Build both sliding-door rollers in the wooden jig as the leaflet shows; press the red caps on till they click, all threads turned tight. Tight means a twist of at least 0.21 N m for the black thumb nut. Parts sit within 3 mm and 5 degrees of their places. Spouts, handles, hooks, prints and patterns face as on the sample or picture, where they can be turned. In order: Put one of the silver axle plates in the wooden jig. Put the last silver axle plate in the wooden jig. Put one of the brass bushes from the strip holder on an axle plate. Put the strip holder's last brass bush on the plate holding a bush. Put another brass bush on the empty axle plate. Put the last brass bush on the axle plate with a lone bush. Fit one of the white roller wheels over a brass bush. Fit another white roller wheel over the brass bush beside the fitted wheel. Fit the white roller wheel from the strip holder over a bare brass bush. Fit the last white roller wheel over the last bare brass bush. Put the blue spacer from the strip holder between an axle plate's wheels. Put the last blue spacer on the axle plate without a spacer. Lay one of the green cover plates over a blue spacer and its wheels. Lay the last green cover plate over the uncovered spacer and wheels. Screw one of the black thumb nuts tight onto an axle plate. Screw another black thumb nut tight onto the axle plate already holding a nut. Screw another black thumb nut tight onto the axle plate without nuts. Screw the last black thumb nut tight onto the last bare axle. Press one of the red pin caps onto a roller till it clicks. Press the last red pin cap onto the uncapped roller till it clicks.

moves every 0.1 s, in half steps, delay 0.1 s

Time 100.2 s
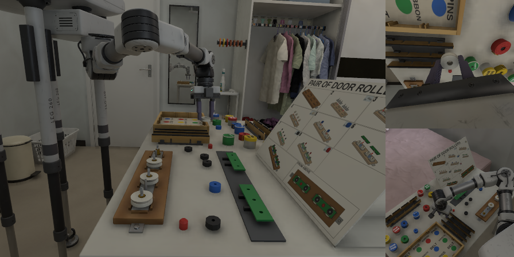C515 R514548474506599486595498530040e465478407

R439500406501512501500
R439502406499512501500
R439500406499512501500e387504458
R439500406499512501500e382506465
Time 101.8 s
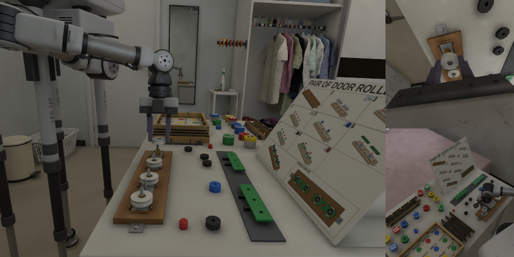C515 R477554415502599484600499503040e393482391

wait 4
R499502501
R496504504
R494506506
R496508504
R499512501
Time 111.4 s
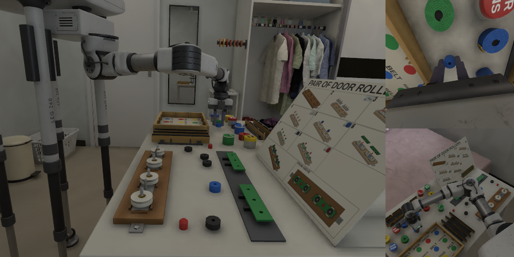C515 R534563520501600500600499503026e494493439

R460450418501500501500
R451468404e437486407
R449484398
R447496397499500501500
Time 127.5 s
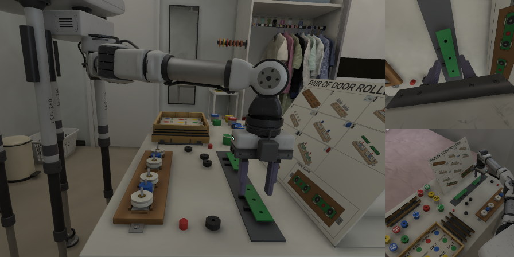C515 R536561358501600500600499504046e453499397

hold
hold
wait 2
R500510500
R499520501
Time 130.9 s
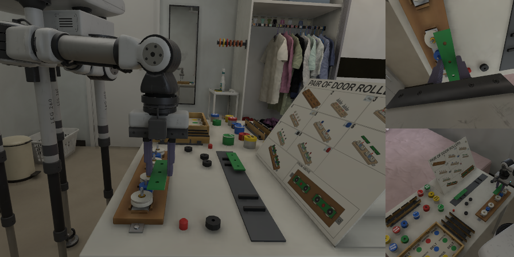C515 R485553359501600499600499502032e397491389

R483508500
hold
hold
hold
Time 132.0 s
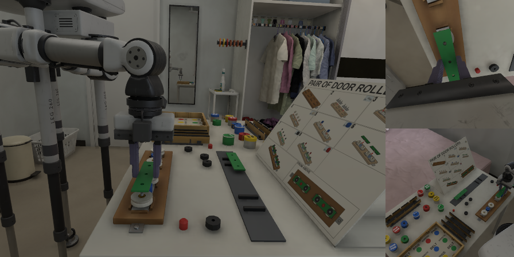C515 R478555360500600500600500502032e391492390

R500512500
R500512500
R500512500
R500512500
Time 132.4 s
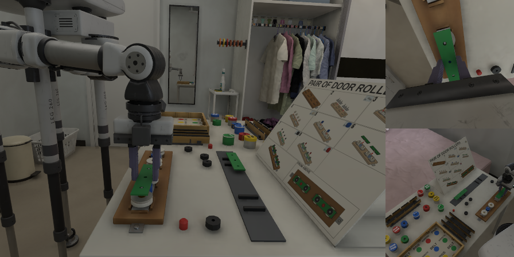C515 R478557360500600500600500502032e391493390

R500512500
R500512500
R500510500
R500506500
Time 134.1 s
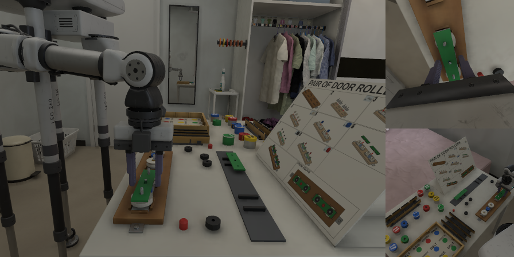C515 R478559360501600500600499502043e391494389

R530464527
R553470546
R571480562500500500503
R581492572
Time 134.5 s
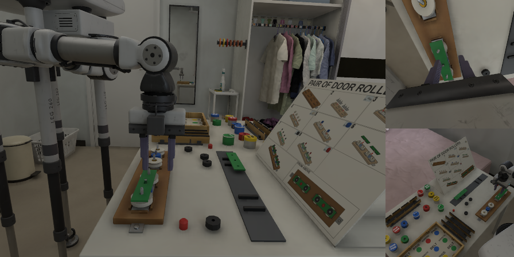C515 R484553366501600499600499502043e395492389

R582498573
R582502573
R584502572
R584504572
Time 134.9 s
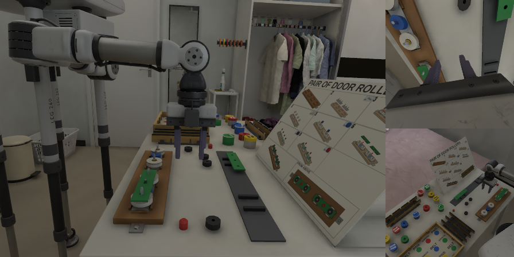C515 R503552383501600500600499502046e409491387

R582506573
R582510573
R582512573
R580518570
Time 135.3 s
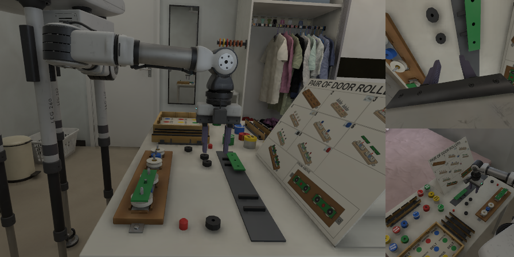C515 R520554398500600500600500502046e427491388

R574524565
R557530551
R538530535
R520524517
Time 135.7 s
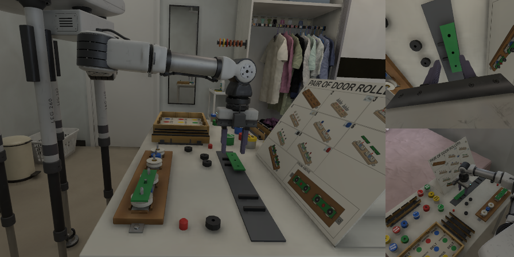C515 R533559410500600500600500502046e443494393

R509514506
hold
R500502500
hold
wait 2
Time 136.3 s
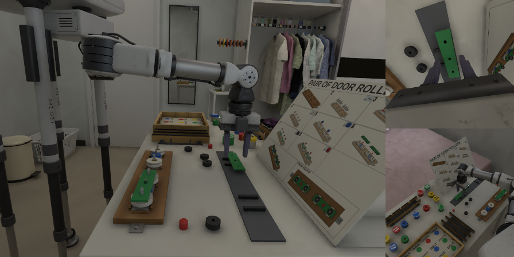C515 R535561412501600500600499502046e446496393

R499510499
R499520499
R500522500
R500516500
R500508500
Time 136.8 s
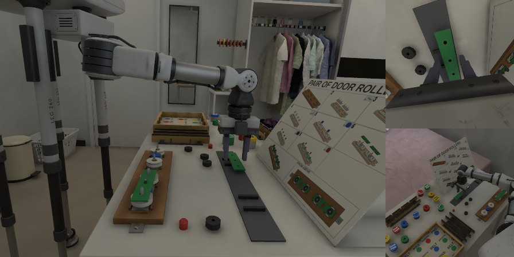C515 R535565412501600500600499502046e446497393

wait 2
R500500500500500500460
R500500500500500500460
R500500500500500500460
hold
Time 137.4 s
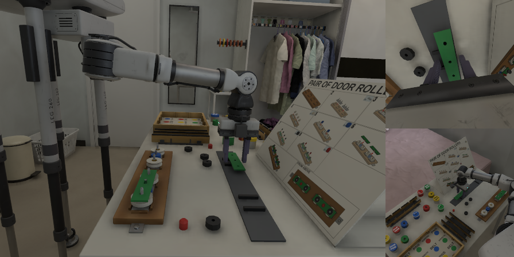C515 R535566412501600500600499502045e446498393

R500500500500500500468
hold
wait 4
R499490499
R493478499499498501500
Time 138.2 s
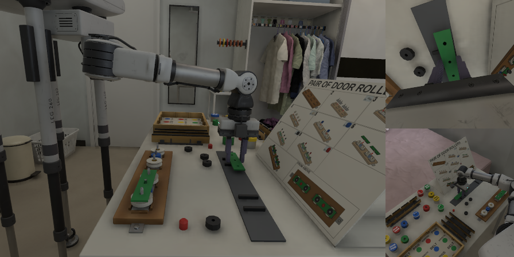C515 R535566412501600500600499502032e446498393

R475464497
R452458495
R422460490
R404466489
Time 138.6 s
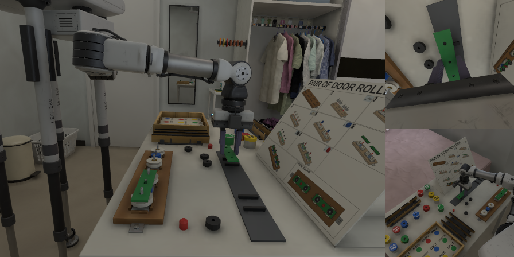C515 R528558411501600499600500503032e441494392

R392476489
R388484488
R388490488e383498491
R388492488
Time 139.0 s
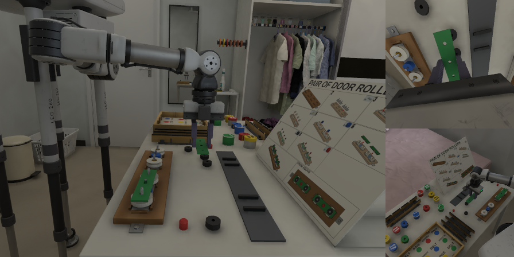C515 R506554408501600499600499503032e420489388

R391496488
R398498489
R415502492501500499500
R436504493
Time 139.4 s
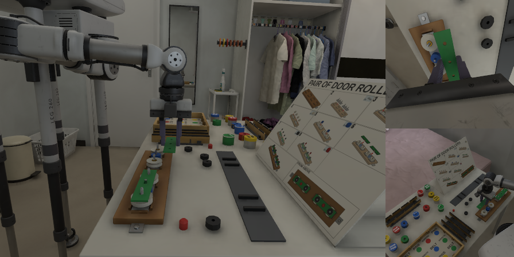C515 R484553405501600499600499503032e397489389

R462506496
R483506497
R494504500
hold
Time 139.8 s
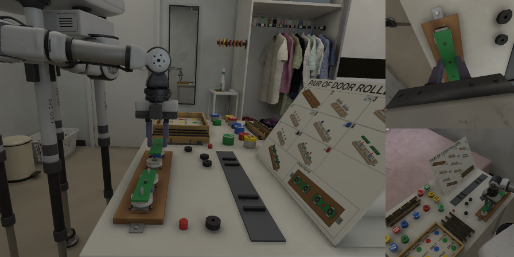C515 R477554405501600499600499503032e387489391

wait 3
R499502501
R494504503
R493506504
R496508501
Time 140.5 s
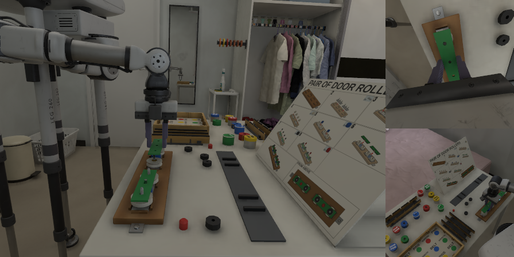C515 R477555405501600499600499503032e386490391

R499510501
R500512500
R500512500
R500512500
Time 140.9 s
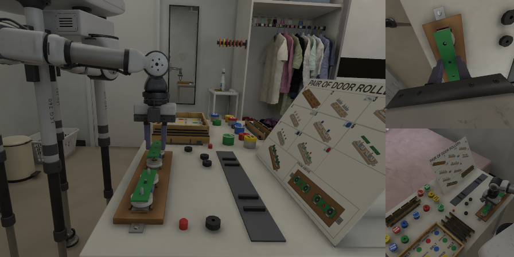C515 R476557405501600499600499503032e386491391

R500512500
R500512500
R500512500
R500510500
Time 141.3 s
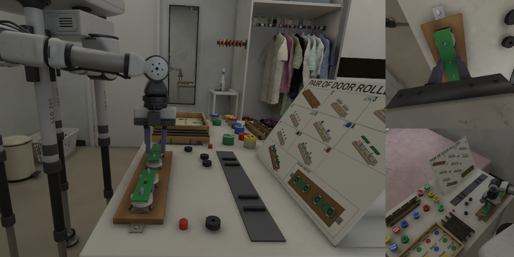C515 R476559405501600499600499503032e386492391

hold
hold
R500502500500500500511
hold
hold
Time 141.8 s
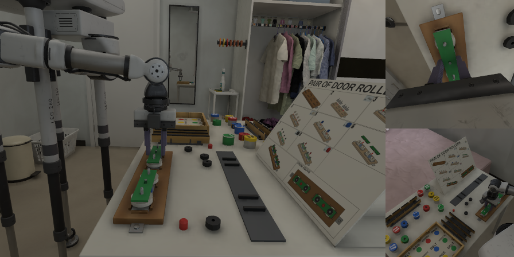C515 R476560405501600499600499503032e386492391

hold
hold
hold
R500490500500488500500
R503480503500476500500
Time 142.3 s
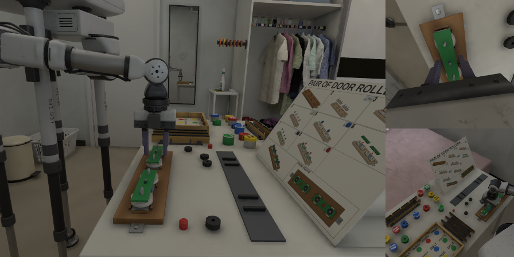C515 R476561405501600499600499503043e386492391

R511468514500468500500
R523464531500464500500
R541470555500460503500
R555482575499460501500
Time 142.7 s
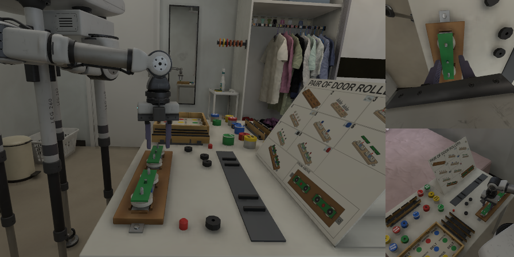C515 R478555408501600500597499523043e389490391

R563494585500460500500
R563502585500460500500
R561516580500460500500
R555528572500460500500
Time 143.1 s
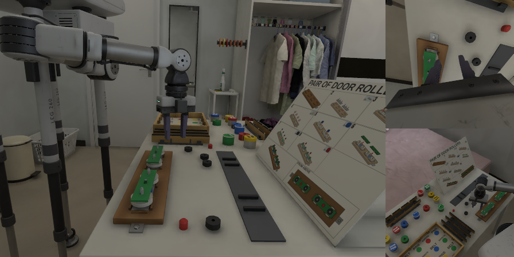C515 R490553425500600499586500551043e407488388

R540538554503464500500
R524540532501472499500
R509532514501484499500
R501518504
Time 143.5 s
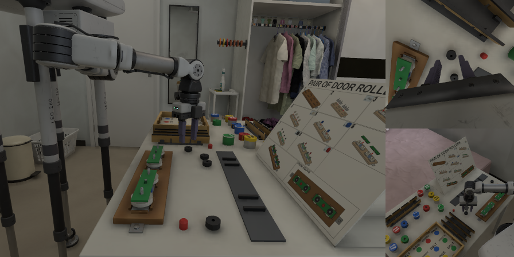C515 R499560436500600500571500571043e423492388

R500506500
hold
hold
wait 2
R500506500
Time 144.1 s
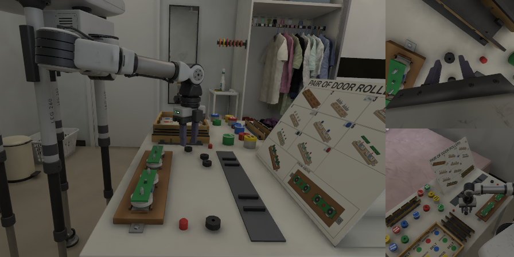C515 R499562437501600500569499572043e423494388

R500514500
R500522500
R500526500500500500460
R500520500500500500460
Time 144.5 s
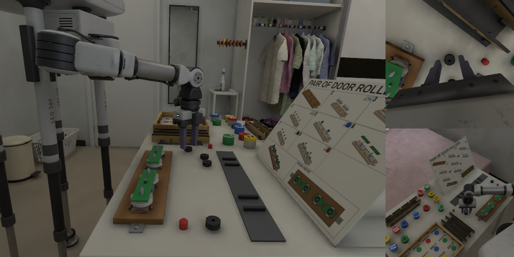C515 R499565437501600500569499572043e423495388

R500512500500500500460
hold
hold
R500500500500500500470
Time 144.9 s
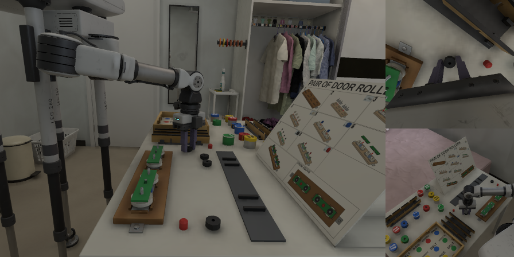C515 R499568437501600500569500572027e424496388

hold
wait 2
R499490499500486500500e497500500
R497476497500472500500e494496500
R489458489500460500500
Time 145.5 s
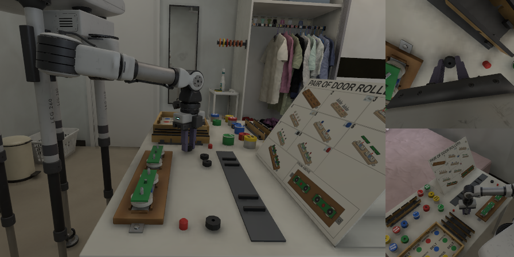C515 R499566437501600500564500577027e423496388

R477444477500454500500
R456442459500450500500
R439450442499450501500
R429466432499452501500
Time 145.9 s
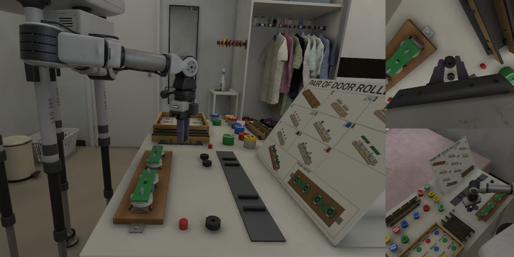C515 R493556431501600500536500593027e415491387

R429482432500452500500
R439494442501456501500
R455500458499464501500
R473506476499478501500
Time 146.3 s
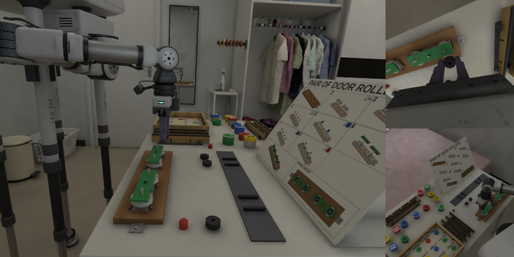C515 R479552418500600500504500600027e394490389

R487508487
hold
hold
hold
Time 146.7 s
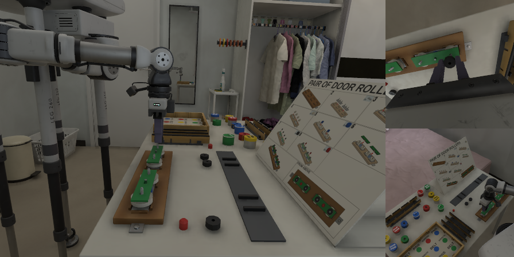C515 R477553415500600499498501600027e389491390

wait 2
R497502503
R494504506
R494506506
R497508503
R499512501
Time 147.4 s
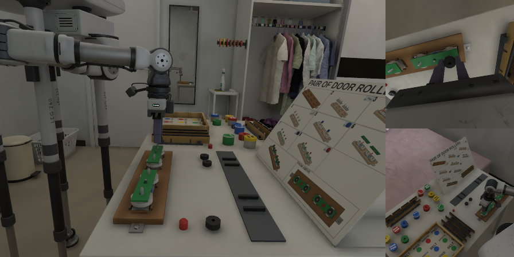C515 R476554416500600499498501600027e389491390

R500512500
R500512500
R500512500
R499510501
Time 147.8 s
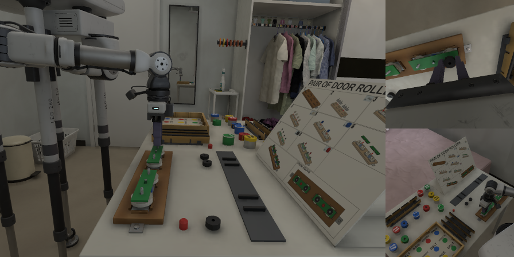C515 R476556416500600499498501600027e389493390

hold
R500500500
hold
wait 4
R500500500500548500500
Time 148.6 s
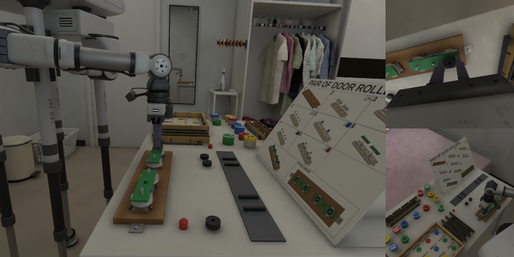C515 R476557416500600499498501600027e389493390

R500500500500596500500
R500500500500620500500
R500500500500620500500
R500500500500620500500
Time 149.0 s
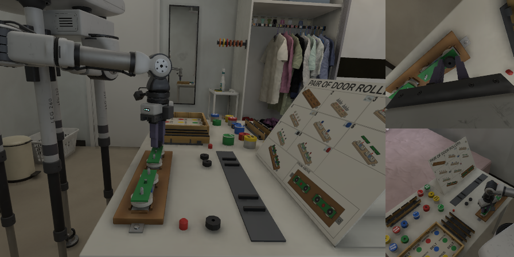C515 R476557416500600500550500587027e389492390

R500502500500620500500e504494501
R500502500500622500500
R500502500500622500500
R500502500499622501500
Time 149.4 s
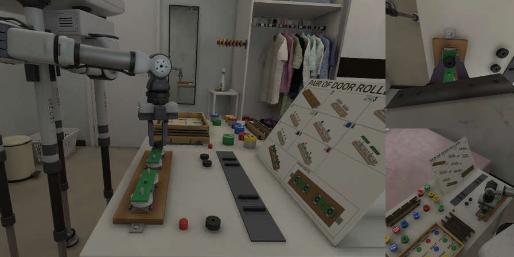C515 R476557416500600500598500519027e389490390

R500502500499622501500e506494500
R500502500500622500500
R500502500500622500500
R500502500500620500500
